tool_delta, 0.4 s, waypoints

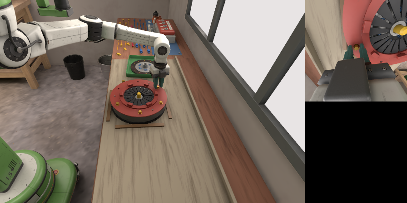R 65 582 769, 0 100 0, -93 0 -38, 23. Base. Camera 696, 4 68 73, 100 -6 0

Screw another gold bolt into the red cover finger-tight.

R500500501500500400500 B500500500
